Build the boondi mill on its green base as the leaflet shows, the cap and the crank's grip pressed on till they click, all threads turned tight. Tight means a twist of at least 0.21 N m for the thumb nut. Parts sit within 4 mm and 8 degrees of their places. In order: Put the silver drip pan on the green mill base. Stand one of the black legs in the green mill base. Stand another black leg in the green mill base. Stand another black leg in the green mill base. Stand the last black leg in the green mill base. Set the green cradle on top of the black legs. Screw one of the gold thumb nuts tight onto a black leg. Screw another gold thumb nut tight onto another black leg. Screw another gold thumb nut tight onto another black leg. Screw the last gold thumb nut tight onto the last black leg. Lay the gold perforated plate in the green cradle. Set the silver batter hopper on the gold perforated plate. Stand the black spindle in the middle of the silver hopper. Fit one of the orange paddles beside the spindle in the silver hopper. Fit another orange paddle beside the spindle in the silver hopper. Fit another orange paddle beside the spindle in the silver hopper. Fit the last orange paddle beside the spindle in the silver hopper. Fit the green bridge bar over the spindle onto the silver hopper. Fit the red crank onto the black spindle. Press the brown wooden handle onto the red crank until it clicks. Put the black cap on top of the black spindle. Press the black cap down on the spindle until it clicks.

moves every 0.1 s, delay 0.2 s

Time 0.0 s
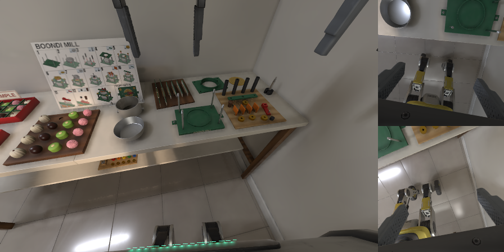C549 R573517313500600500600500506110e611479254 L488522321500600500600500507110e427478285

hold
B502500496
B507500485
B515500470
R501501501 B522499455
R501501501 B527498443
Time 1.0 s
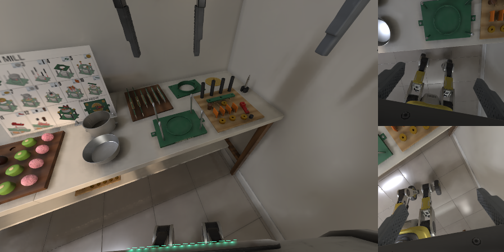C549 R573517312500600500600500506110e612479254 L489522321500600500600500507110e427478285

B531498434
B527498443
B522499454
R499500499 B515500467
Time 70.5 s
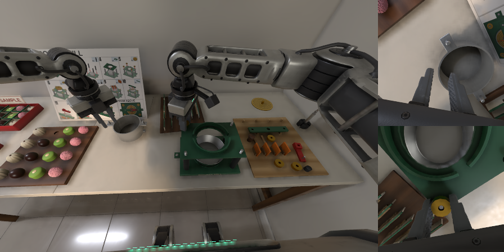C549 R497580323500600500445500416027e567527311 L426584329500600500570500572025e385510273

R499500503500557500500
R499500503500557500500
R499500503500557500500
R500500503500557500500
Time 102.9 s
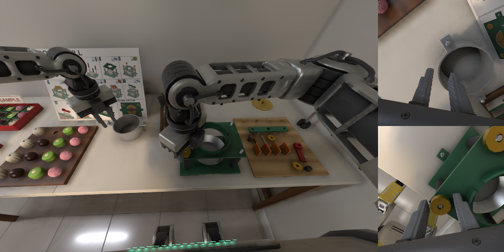C549 R498579296501600500554500584039e568530311 L426584329500600500570500572025e385510272

R501500501501554500500
R501500501500557500500
R501500501500557500500
R501500501501557499500
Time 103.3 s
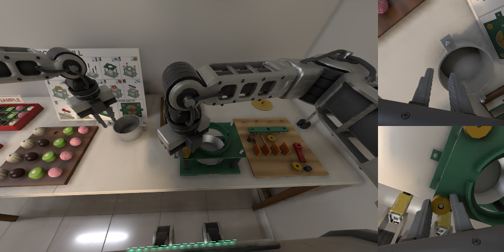C549 R498580296500600500591500542029e568530311 L426584329500600500570500572025e386510272

R501500501501557499500
R501500501501557500500
R501500501501557500500
R501500501501557500500
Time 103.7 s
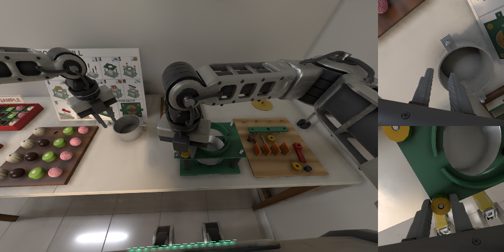C549 R498580296500600500592499461029e568530311 L426585329500600500570500572025e385510272

R501500501501557500500
R501500501501557500500
R501500501501557500500
R501500501501557500500
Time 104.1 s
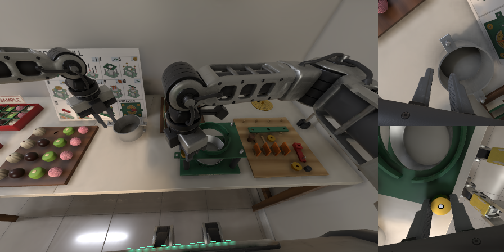C549 R498580296500600500532500405029e568531310 L426585329500600500570500572025e386510272

R501500501501556499500
R501500501501556499500
R501500501501557500500
R501499501501557500500e500497500
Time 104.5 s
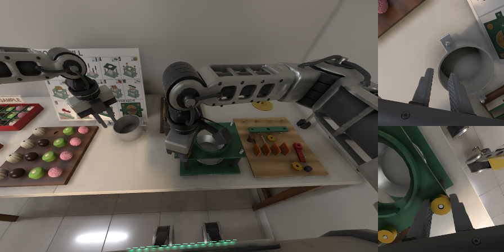C549 R498580296501600499452500412029e568532310 L426584329500600500570500572025e386510272

R501499501501557499500
R501499501501557499500
R501499501501556499500
R501499501501556499500
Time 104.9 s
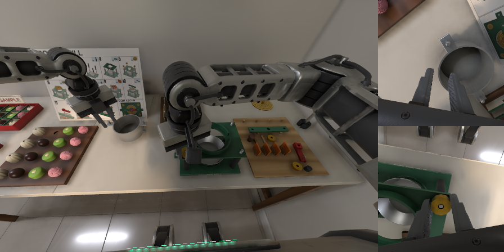C549 R498579296500600499402500478029e568532310 L426584329500600500570500572025e386510272

R501499501501557499500
R501499501501554499500
R501499501501541499500
R501499501500522499510
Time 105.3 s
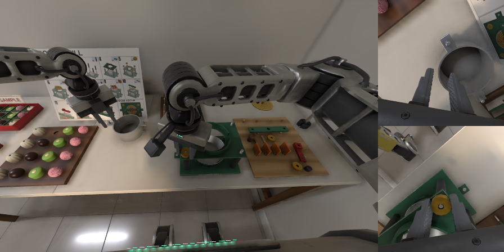C549 R498580296500600500418500557029e568533310 L426584329500600500570500572025e386510272

R501499501500489500500
R500500500500460500500
R500500500500446500500
R500500500500444500500
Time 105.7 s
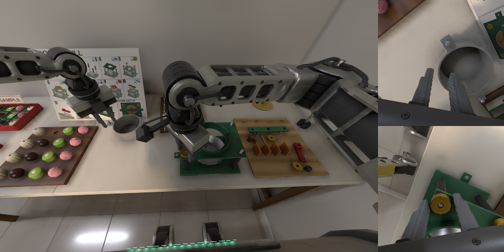C549 R498579296500600500424500565039e568532310 L426584329500600500570500572025e385510272

R500500500500444500500
R500500500500443499500
R500500500499443499500
R500500500499444500500
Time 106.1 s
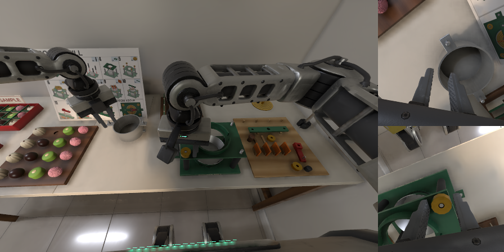C549 R498579296501600500401501488039e567532310 L426584329500600500570500572025e385510272

R500500500499444500500
R500500500500444500500
R500500500500444500500
R500500500499443500500
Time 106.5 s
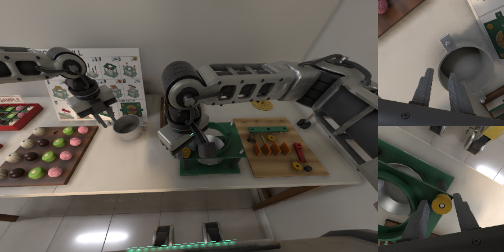C549 R498579296501600500442501418039e567531310 L426584329500600500570500572025e385510272

R500500500499443500500
R500500500499444500500
R500500500500444500500
R500500500500444500500
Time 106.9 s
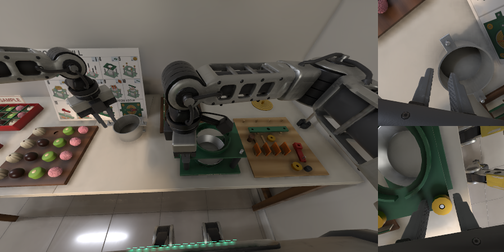C549 R498579296501600500522500403039e568531310 L426584329500600500570500572025e385510272

R500500500499444500500
R500500500499443500500
R500500500499443500500
R500500500500444500500
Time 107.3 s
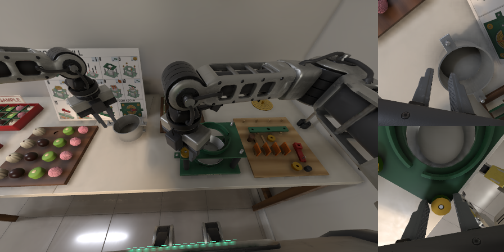C549 R498579296501600500587499451039e568530310 L426584329500600500570500572025e385510272

R500500500500444500500
R500500500500444500500
R500500500499444500500
R500500500499446500500
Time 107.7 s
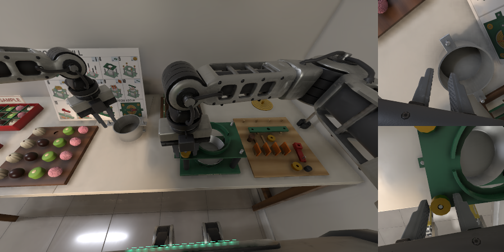C549 R498579296501600500595499532039e568530310 L426584329500600500570500572025e385510272

R500500500500459500500
R500500500500474500500
R500500500500488500500
R500500500500496500500
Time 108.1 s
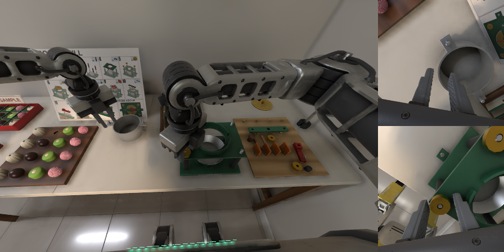C549 R498579296500600500553500585039e568530310 L426584329500600500570500572025e385510272

hold
hold
R500500500500524500478
R500500500500547500500
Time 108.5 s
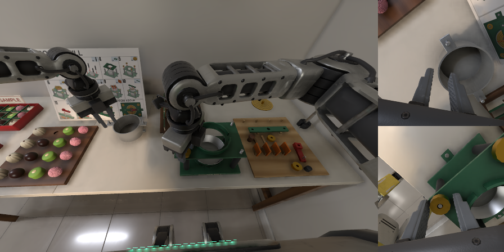C549 R498579296500600500547500588039e568530310 L426584329500600500570500572025e385510272

R500500500501556500500
R500500501501556499500
R500500501501556499500e500497501
R501500501501557500500 Le501498501
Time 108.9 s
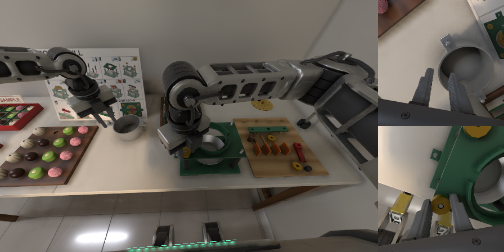C549 R498579296500600500591500542028e568530311 L426584329500600500570500572025e385510272

R501500501501557500500
R501500501500557500500
R501500501500556500500
R501500501501556500500
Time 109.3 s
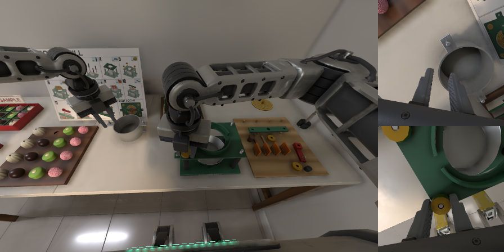C549 R498580296501600500592499461028e568530311 L426585329500600500570500572025e386509273

R501499501501557499500
R501499501501557499500
R501499501501556500500
R501499501501556500500
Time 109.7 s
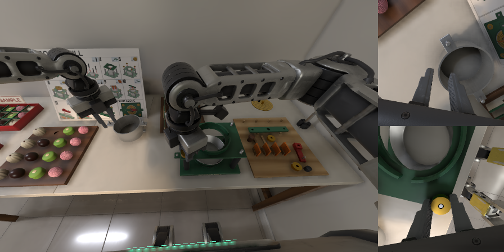C549 R498580296501600500532499405028e568530311 L426585329500600500570500572025e386509272

R501499501501557500500
R501499501501557499500
R501499501501557499500
R501499501501556499500
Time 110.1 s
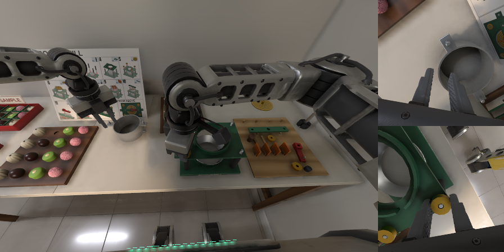C549 R497580296500600499451500413028e568531310 L426585329500600500570500572025e386509272

R501499501501556500500
R501499501501557499500
R501499501501557499500
R501499501501556499500
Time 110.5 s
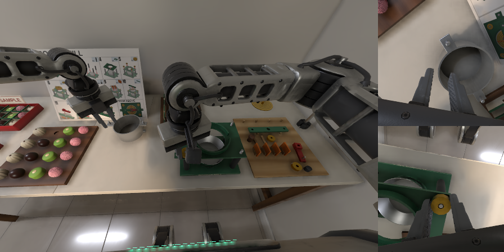C549 R498580296500600499403500478028e568532310 L426585329500600500570500572025e386509272

R501499501501556500500
R501499501501554500500
R501499501501541500500
R500499501501522500511
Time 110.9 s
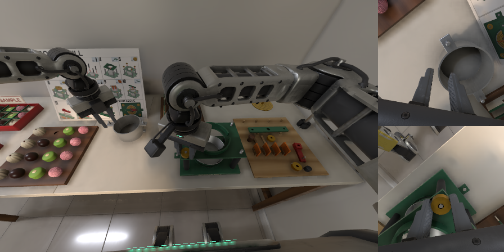C549 R498580296500600500418500557028e568533310 L426585329500600500570500572025e386509272

R500499501500490499500
R500499500500460500500
R500500500500446500500
R500500500500444500500
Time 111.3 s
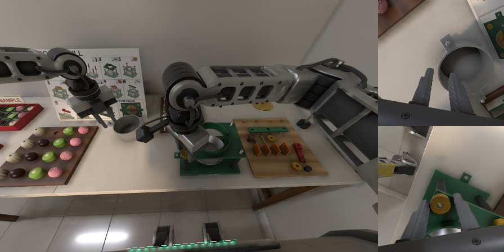C549 R498580296501600500425501566039e567533310 L426585329500600500570500572025e386509272

R500500500500443500500
R500500500500443500500
R500500500499444500500
R500500500499444500500
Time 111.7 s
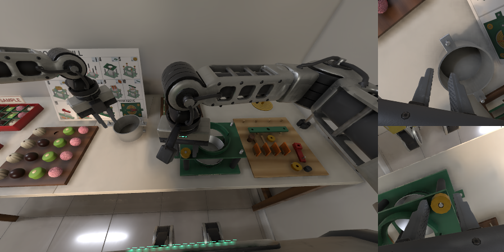C549 R498580296501600500401501488039e568532310 L426585329500600500570500572025e386509272

R500500500500444500500
R500500500500443500500
R500500500499443500500
R500500500499444500500
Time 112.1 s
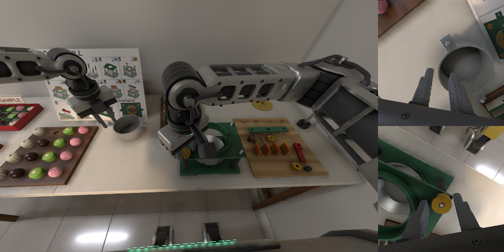C549 R498580296501600500442501418039e568531310 L426585329500600500570500572025e386509272

R500500500500444500500
R500500500500444500500
R500500500500444500500
R500500500499444500500
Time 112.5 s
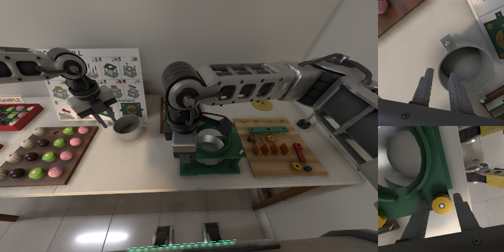C549 R498580296501600500522500402039e568531310 L426585329500600500570500572025e386509272

R500500500499443500500
R500500500500443500500
R500500500500444500500
R500500500500444500500
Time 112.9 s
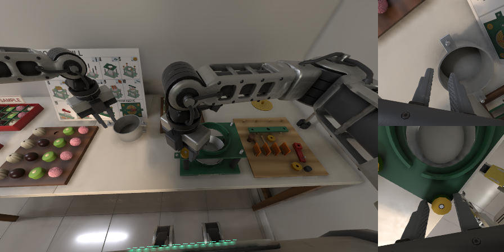C549 R497580296500600500587499451039e568530310 L426585329500600500570500572025e386509272

R500500500499444500500
R501500500499446499500
R500500500500459500500
R500500500500478500478
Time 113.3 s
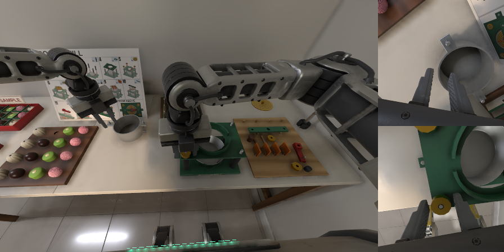C549 R498580296500600500595500532039e568530310 L426585329500600500570500572025e386509272

R500500500500511500500
R500500500500540500500
R501500501501554500500
R501500501501557499500
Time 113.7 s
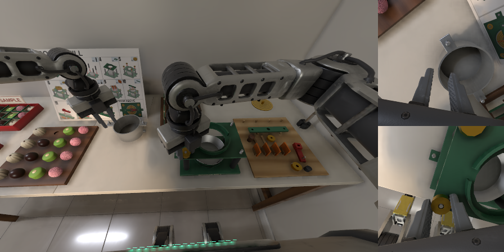C549 R498580296500600500591500542029e568530311 L426585329500600500570500572025e386509273

R501500501501557499500
R501500501501557500500
R500500501501557500500
R500500501501557500500e499498500
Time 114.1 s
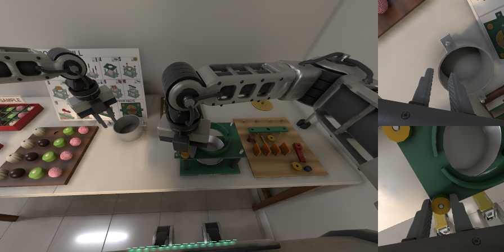C549 R498580296501600500592499461029e568531310 L426585329500600500570500572025e386509273

R500500501501556500500
R500500501501556500500
R500500501501556500500
R500499501501556500500
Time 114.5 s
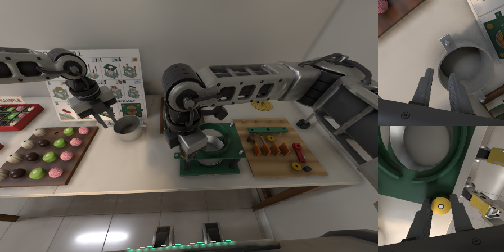C549 R498580296501600500533499406029e568531310 L426585329500600500570500572025e386510273

R500499501501557500500
R500499501501557500500
R500499501501556499500
R500499501501556499500
